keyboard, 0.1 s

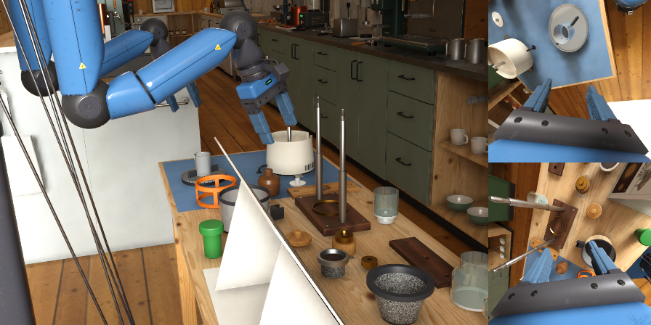R 57 292 1141, 33 94 10, -66 30 -69, 70. L -185 320 1589, 29 94 16, -90 22 37, 67. Base. Camera 524, -2 30 95, 100 5 0

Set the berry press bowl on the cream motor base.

B 10 -3 0.5
